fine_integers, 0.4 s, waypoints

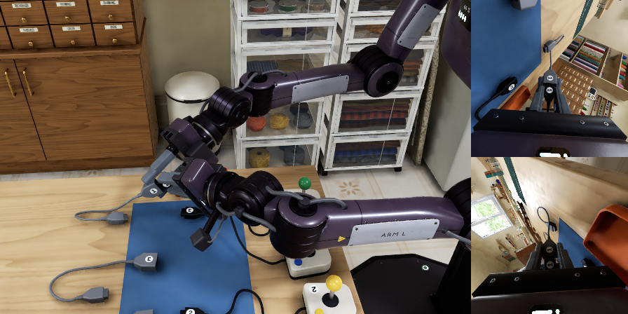R 680 30 61, 71 57 -41, -49 -1 -87, 29. L 650 48 78, 67 -64 -37, 49 1 87, 21. Camera 582 693 648, -6 -78 -62, -100 8 0
67993,2994,6062,-16571,11389,-3751,2929,65030,4849,7766,16409,10839,3038,2089

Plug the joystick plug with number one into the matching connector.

67886,2986,6143,-16563,11378,-3749,0,65425,4889,7502,16411,10870,3059,0
